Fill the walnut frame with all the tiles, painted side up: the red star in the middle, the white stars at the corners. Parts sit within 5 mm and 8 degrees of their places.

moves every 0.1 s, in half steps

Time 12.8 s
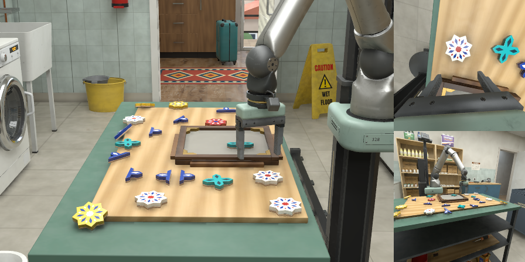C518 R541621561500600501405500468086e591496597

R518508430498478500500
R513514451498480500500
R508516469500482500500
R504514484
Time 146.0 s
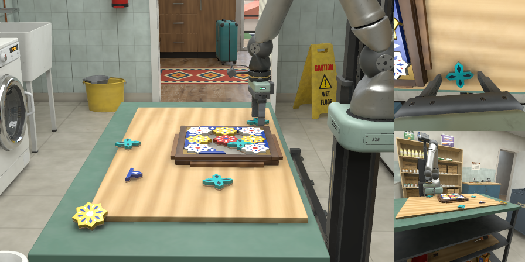C518 R549628660500600500490500600086e588490640

R500506500
R500502500
hold
R500500500500500498460
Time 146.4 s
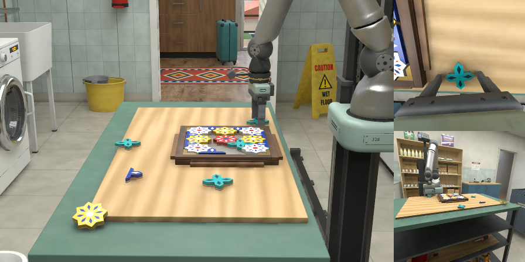C518 R549629660500600500490500600086e587491640

R500500500500500498460
R498500500500500500460
R500500500500500500490
R500498500500500500490
R500480498500500500490
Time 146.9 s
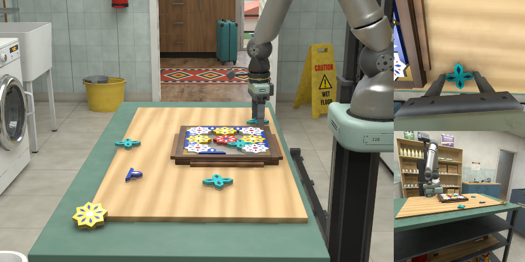C518 R549629660501600500490500600071e587491640

R497462494
R489460476500502500500
R482464455500504500500
R473476434500506500500
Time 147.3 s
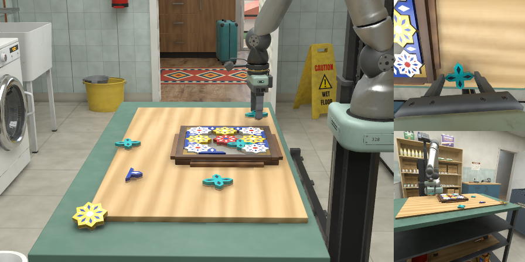C518 R548622657501600500491500600071e593487635

R467486421500506500500
R463494416500506500500
R465498416500506500500
R465500416500506502500
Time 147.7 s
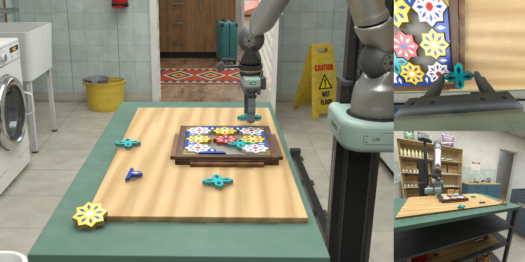C518 R541619639501600500496500600071e593488626

R465502416
R470502425498504500500
R473504436498506500500
R480504453500506500500
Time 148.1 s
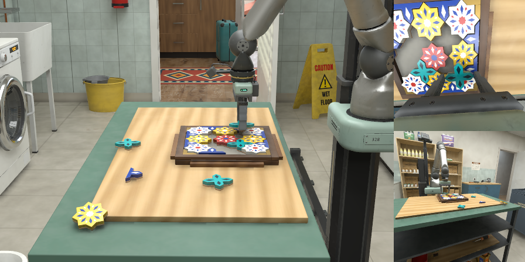C518 R533620620500600500501500600071e589490619

R488506470500504500500
R494506487
R499504496
hold
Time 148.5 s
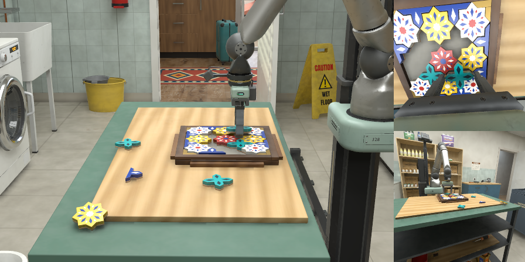C518 R531621616500600500502500600071e588492616

hold
hold
R500502500
R500506500500502502500
R500510500
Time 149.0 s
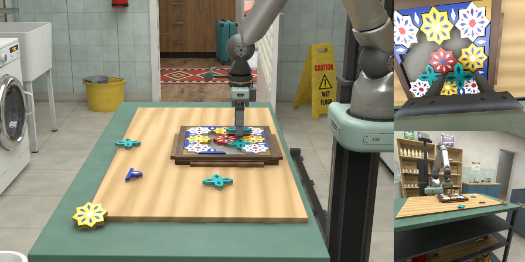C518 R531622616500600500503500600071e588492616

R500508500
R500506500
R500506500
R500506500
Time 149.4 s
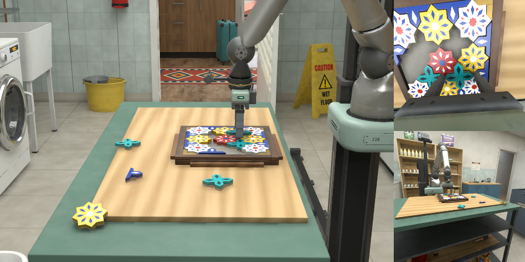C518 R531624616499600500503500600071e586493616

R500504500
R500502500500500500510
hold
hold
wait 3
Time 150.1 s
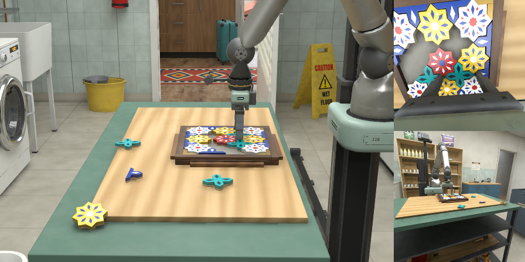C518 R531624616499600500503500600081e586493616

R498494500
R492490499
R470488498500496500500
R444490496500494500505
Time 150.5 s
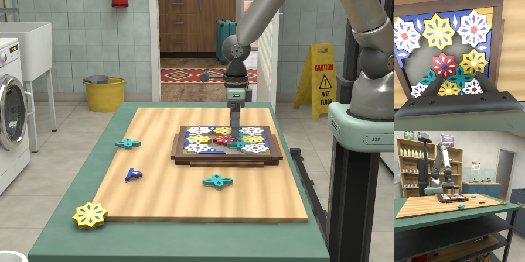C518 R528622615499600500502500600081e585493616

R420494495500494500500
R404496495500494500500
R396498494500494500500
R396500494500494500500
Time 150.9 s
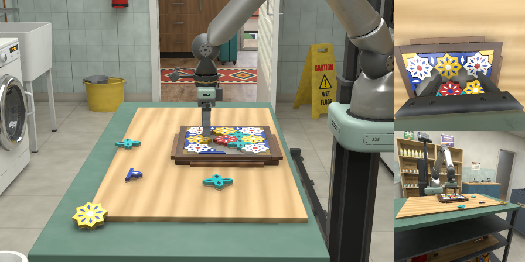C518 R508621614500600500497500600086e575501614

R396500494500494500500
R396500494500494502500
R396500494500494502500
R396500494500494500500
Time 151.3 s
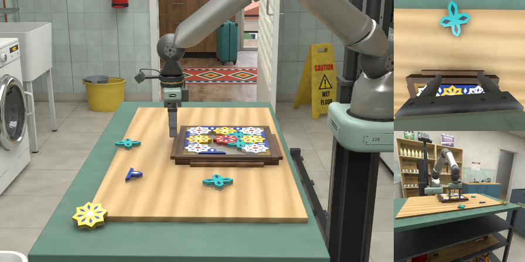C518 R482621612500600500492500600086e561514613

R396502494500494500500
R396502494500494502500
R404504495500494502500
R418508495500494502500
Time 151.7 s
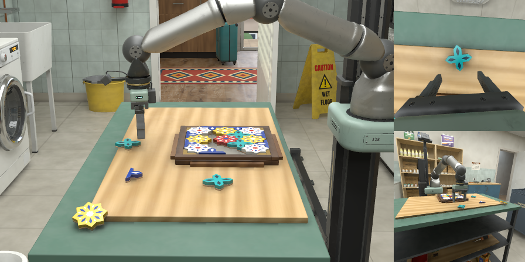C518 R460622611501600500487500599086e548534615

R442512496500496502500
R464516497500496502500
R480514497
R490510499
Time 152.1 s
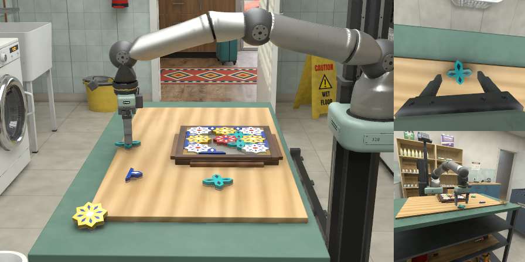C518 R453625610501600500485500599086e542549617

hold
hold
hold
R500506500
R500514500
